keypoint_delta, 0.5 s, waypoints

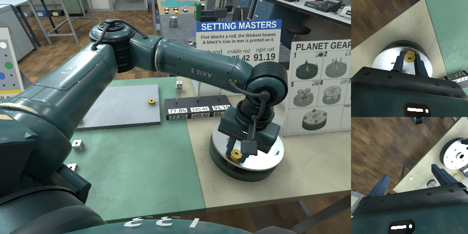R 430 112 74, 0 100 0, -86 0 51, 110. L 157 364 248, 1 100 0, -81 0 58, 26. Base. Head 30 43. Camera 446, 0 69 73, 100 0 0

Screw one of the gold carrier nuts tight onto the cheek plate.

R500500500 L501500498542500512459501491 B500500500 E500500
